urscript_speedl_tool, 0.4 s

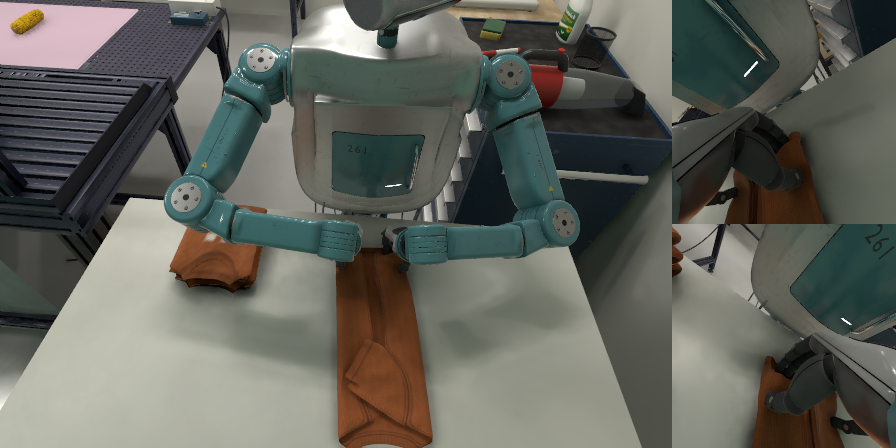R 32 733 515, 0 100 0, 35 0 94, 37, tips 15 21 124, 21 73 125, 4 73 125. L 151 734 509, -1 100 0, 30 0 -95, 40, tips 15 -19 125, 21 -73 126, 4 -74 126. Base. Camera 751, 1 77 64, 100 -1 0

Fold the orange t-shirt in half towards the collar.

speedl(in_tool([0.001, -0.008, 0.000, 0.00, 0.00, 0.00]), a=5) # right
rq_move(188) # right
set_thumb([-0.001, 0.007, 0.001]) # right
set_index([0.000, -0.016, 0.001]) # right
set_middle([0.000, -0.015, 0.000]) # right
speedl(in_tool([0.000, 0.009, -0.001, 0.00, 0.00, 0.00]), a=5) # left
rq_move(191) # left
set_thumb([0.000, -0.013, 0.000]) # left
set_index([0.000, 0.019, 0.000]) # left
set_middle([0.000, 0.018, -0.002]) # left
set_base([0.000, 0.000, 0.000])
